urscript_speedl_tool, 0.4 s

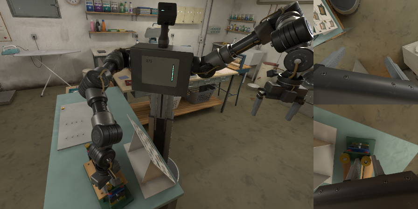R -177 659 383, 0 100 0, -54 0 -84, 31. L 448 312 474, 0 100 0, 98 0 -20, 110. Base. Camera 1668, 2 52 85, 100 -5 0

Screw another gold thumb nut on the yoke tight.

speedl(in_tool([0.000, 0.000, 0.001, 0.00, 0.01, -1.43]), a=5) # right
rq_move(231) # right
speedl(in_tool([0.000, 0.000, 0.000, 0.00, 0.00, 0.00]), a=5) # left
rq_move(0) # left
set_base([0.000, 0.000, 0.000])
